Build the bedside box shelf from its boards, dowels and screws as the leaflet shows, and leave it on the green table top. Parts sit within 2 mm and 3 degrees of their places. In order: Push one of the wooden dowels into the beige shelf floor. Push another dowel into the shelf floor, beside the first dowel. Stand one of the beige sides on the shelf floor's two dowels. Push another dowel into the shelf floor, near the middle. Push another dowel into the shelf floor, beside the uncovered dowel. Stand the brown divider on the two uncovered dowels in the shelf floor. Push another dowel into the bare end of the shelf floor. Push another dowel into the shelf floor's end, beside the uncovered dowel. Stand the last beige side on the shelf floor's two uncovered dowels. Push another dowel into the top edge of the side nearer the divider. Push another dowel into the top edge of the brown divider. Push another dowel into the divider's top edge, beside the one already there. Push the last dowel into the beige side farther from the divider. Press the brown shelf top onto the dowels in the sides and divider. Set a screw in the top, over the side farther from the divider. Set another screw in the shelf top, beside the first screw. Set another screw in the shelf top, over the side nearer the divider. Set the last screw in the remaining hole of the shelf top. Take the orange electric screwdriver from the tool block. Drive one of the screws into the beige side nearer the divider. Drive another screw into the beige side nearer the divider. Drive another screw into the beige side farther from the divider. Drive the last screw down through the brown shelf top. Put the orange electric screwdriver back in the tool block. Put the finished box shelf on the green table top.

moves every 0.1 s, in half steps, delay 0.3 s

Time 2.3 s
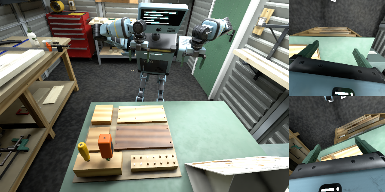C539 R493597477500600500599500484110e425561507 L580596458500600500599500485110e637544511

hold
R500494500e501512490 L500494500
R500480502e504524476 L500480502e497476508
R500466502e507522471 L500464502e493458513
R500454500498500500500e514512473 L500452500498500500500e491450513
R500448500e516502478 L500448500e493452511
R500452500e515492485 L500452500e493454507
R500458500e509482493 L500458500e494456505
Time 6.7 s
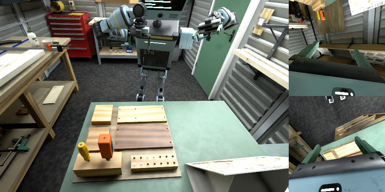C539 R493576477500600500599500484110e429556501 L579538440452515414575457450110e662540540

L522450540415510450500
L520464540415508448500
L516480541417506445500
L510494543419504445500
L506508544419506445500
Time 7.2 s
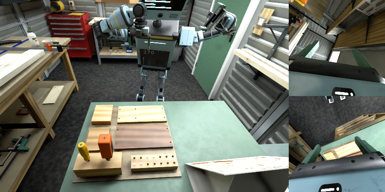C539 R493576477500600500599500484110e429556501 L583519451433479428536407493110e669552547

L501520538421508447500
L495532533423508451500
L491544531425512453500e505548471
L484552528428516454500e502548460
L478558522430520456500e499544450
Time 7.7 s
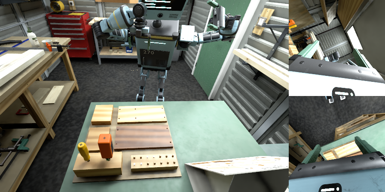C539 R493576477500600500599500484110e429556501 L585519463416473453489423563110e672564547

L472562519434524458500
L465568517434528460500
Re500500502 L463572513436530460500e484524433
L465572511440532459500e480512432
Re502498500 L467570509440534459500e476502434
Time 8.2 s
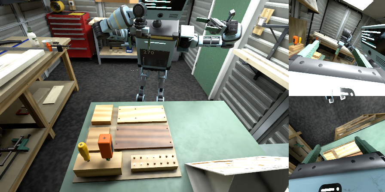C539 R493576477500600500599500484110e429556501 L580534469402490481482488598110e672576536

L468572503444536459500e474496434
L474570500446538459500e472486436
L480566498448538461500e468480441
L486562495450536460500e469476447
Re500500500 L493554491454536458500e468470453
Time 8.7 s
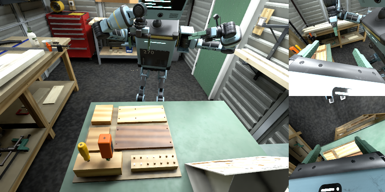C539 R493576477499600500599500484110e429555501 L571554472404526508520544587110e666579518

L501550488458536458500e466466457
L505544484462534459500e466462463
L510534481466532461500e465460465
L516526480470532461500e467460471
L518520480472530460500e470460477
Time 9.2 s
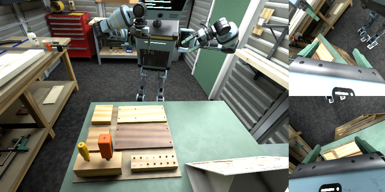C539 R493576477500600500599500484110e429556501 L567570470428567518566559547110e658572504

L520514480477526464500e474462484
L520508482479522466500e475464486
L522502482481520468500e475464488
L521498484485518469500e477468490
L519496486487516473500e479470494
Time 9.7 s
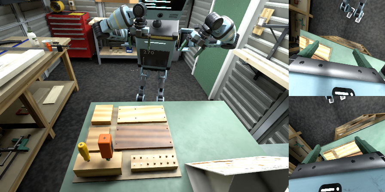C539 R493576477500600500599500484110e429556501 L571577465462592513592537509110e649561497

L519494486490512477500e484476495
L517492488492510481500e486480497
L513492491493508485500e490484499
L510494495495506488500e492488499
L506496495497504490500e494490499
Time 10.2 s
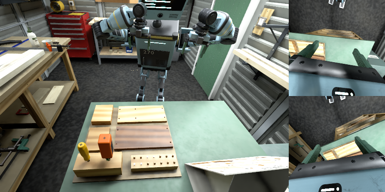C539 R493576477500600500599500484110e429556501 L577576461489599504599511491110e644553494

L504498498
hold
hold
hold
B502499501
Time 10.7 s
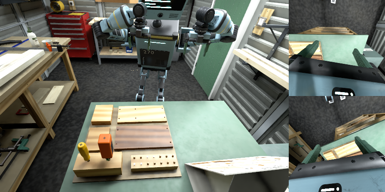C539 R493576477500600500599500484110e429556501 L579575459500600500599500485110e641550494

B507495503
B515489507
B522483510
B529478513
B535475515
B539472518
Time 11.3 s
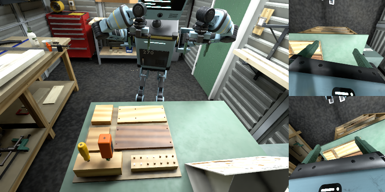C539 R492575475499600499599501485110e427556497 L579575457500600500599500486110e640550492

B543469519
B546466520
B548465521
B549465522
B548466522
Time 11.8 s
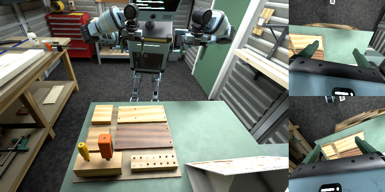C539 R481576455499600500600500491110e415556474 L569575443500600500600500492110e628550482

B546467521
B543469519
B539471518
B533475515
B528480513
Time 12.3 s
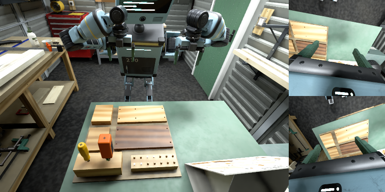C539 R469576427500600500600500499110e402556441 L557575422500600500600500500110e613550467

B522484510
B515489507
B507495503
hold
hold
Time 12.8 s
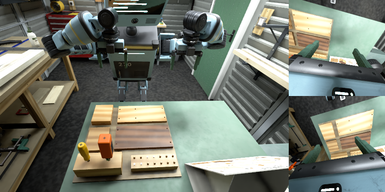C539 R462576408500600500600500505110e395556419 L551575408500600500600500506110e604550456

hold
hold
R498504496 L497502494500500500460
R493522495e486502503 L496514482498500500460
R485544489e469502509 L495528464494500501460
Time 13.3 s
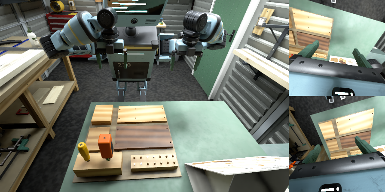C539 R462576407500600500600500506110e394556417 L551575408500600500600500507110e604550455

R476572480e455504514 L491544443492500499460
R468594475e447510517 L487558423490500499460
R463604471e449528513 L486566413488500499460
R463608471e456548506 L486568409486500499469
R463610471e460560504 L485572407486500499500
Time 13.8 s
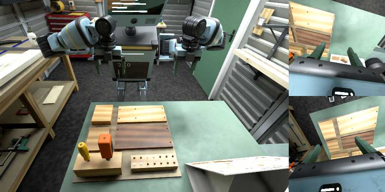C539 R459585404499600500600501506110e388556418 L549581400500600497600500507064e602552451

R463610471e465560507 L485570405484500499500e482518478
R463612471e467560509 L485572405484500499500e468532463
R463608471500500498500e471554511 L483566405484500499500
R465606473e475556510 L483574407486500499500
R470592475e483554510 L483568405486500501500
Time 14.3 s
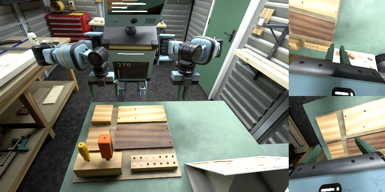C539 R449615396499600500600501506110e377569420 L546600375501599485600500507019e595558441

R480572484 L485572405486500499500
R489546493 L485568405484500499500
R496522498 L485568405484502499500
L485568407484502499500
R502500498 L484566413486500499500
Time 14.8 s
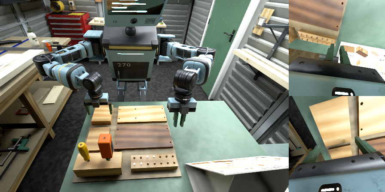C539 R441641390500600500600500506110e371583423 L542619350502596473600500507019e582568429

L487560425488500499500
R500500500 L491548449490500501500
L495536472
L499518488
hold
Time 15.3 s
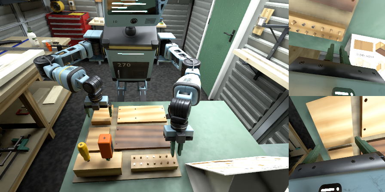C539 R440644389500600500600500506110e371585423 L538637326503592462600500506019e562581420

hold
hold
L507512507
L511524511
L509530509
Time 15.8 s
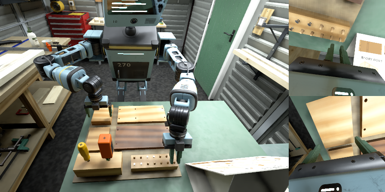C539 R440644390500600500600500506110e371584423 L538642323502592460600500506019e557584419

L502524504
L500514502
hold
L500500500
L500500500500500500481
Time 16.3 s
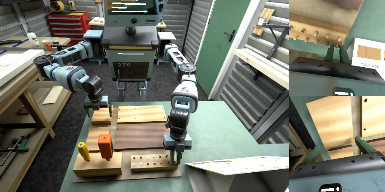C539 R440644390500600500600500506110e371585423 L539648325502592460600500506019e560587420

hold
hold
hold
hold
hold
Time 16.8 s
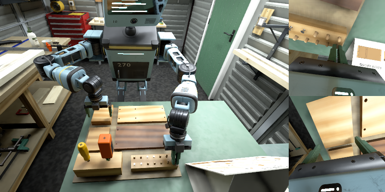C539 R440644390500600500600500506110e371584423 L539648325502592460600500506006e560587420

L500476500
L498454504
L499448528
L499458554
L500462570500500500500
L500470584
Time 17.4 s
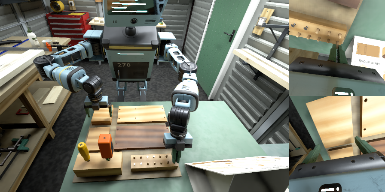C539 R440644389500600500600500506110e371584423 L539642326502591460600500506006e565582421

L499478597
L498480611e574468545
L497482617e569470548
L497500621e563492546
L497524621e554508543
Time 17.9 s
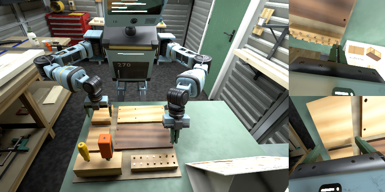C539 R440644390500600500600500506110e371585423 L538634344502591459600500506006e583576429

L497538617e546512540
L497540615e538510537
L498542607502498498500e531518529
L498536589e522518522
L500534560502500500500
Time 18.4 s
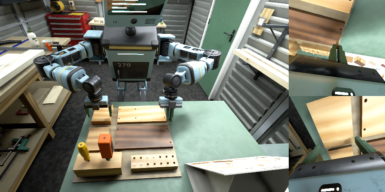C539 R440644389500600500600500506110e371584423 L537635376502591458600500506006e599574441

L499528528
L499520510
hold
hold
hold
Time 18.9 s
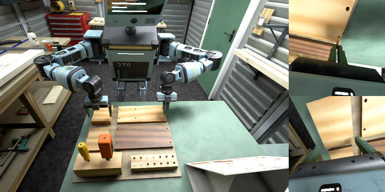C539 R440644390500600500600500506110e371584423 L537645396503591459600499507006e605578447

L502502504
L503504510
L503508508
L502508502
L502508496
L502508496
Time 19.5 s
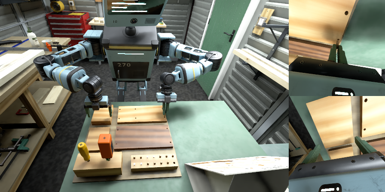C539 R440644390500600500600500506110e371584423 L537646397503591459600500506006e605579447

L500510498
L500512500
L500512500
L500512502
L500510502
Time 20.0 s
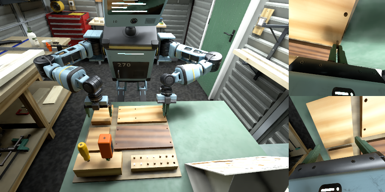C539 R440644390500600500600500506110e371584423 L537649397503591459600499506006e605580447

L500506500500500500513
hold
hold
hold
L500496500
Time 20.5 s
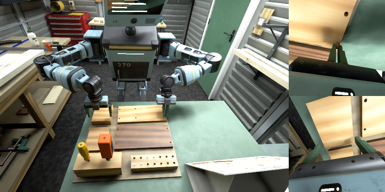C539 R440644390500600500600500506110e371584423 L537651397503591459600499506019e605581447

L502478500506500501500
L506462501516500501500
L510472503530500501500
L513492505544500502500
L513500505549500504500
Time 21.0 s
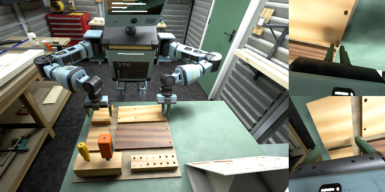C539 R440644390500600500600500506110e371584423 L538648397503593462600500506019e605580447

L511500505542500502500
L506504503524500502500e489496487
L502512502
L500516500
L500516500
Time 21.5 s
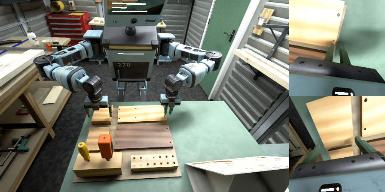C539 R440644389500600500600500506110e371584423 L541645398500600498600500506019e602577444

L500518500
L500518500
hold
L502512502
L502502502
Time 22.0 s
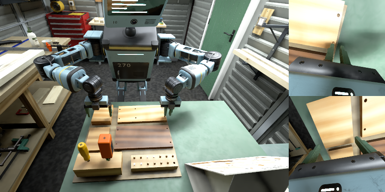C539 R440644390500600500600500506110e371585423 L540648398500600499600500506019e602577444

L502488502
L501470490
L500460478
L500474482
hold
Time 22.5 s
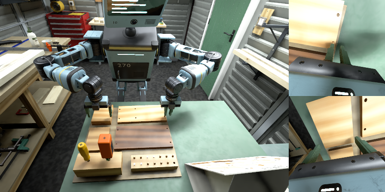C539 R440644389500600500600500506110e371585423 L541647398500600500600500506019e602577444

hold
hold
hold
L496496482498500500500
L494492458496500500500
L490494433492500499500e469492473
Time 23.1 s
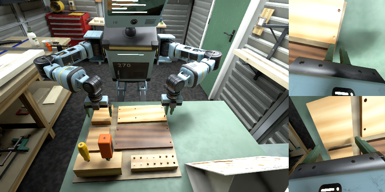C539 R440644390500600500600500506110e371585423 L541642395500600499600500506019e601575443

L486496411488500499500e456496462
L482496397486500499500e448498459
L482498391486500499500
L482494387484500499500
L482502389486500499500
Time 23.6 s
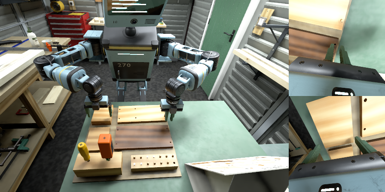C539 R440644390500600500600500506110e371585423 L538641379500600493600500506019e594574437

L482496387484500499500
L482496389484500499500
L482498397486500499500
L484502411488500499500
L490510439490500499500
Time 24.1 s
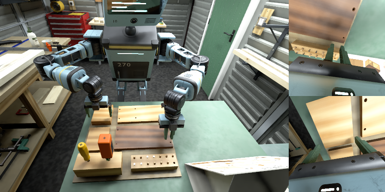C539 R440644389500600500600500506110e371584423 L534640349501598480600500506019e576577425

L495516466
L499512486496500500500
L500504496
hold
hold
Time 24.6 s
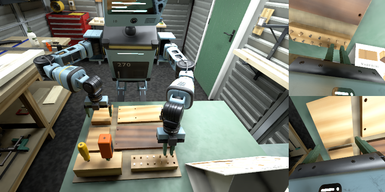C539 R440644390500600500600500506110e371584423 L531643332502596473600500506019e556582419

L500514498
L498526498
L498528500
L500518500
L500512500
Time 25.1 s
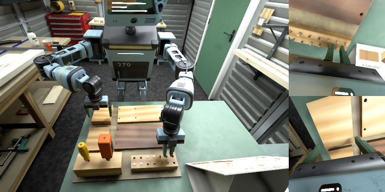C539 R440644390500600500600500506110e371584423 L531645332501596473600500506019e556583419

hold
hold
L500500500500500500481
hold
hold
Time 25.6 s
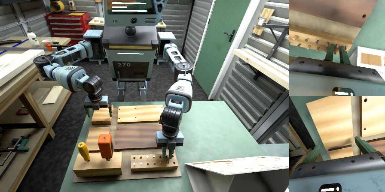C539 R440644390500600500600500506110e371584423 L531648331501596472600500506019e555585419

hold
hold
hold
L500476500
L501452506
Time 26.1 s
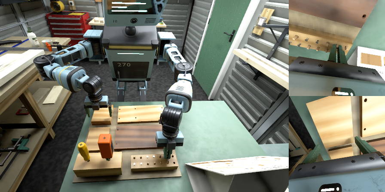C539 R440644390500600500600500506110e371584423 L531648331501596472600500506006e555585419

L501448528
L505460552
L506468570
L506474584e583464530
L507482594
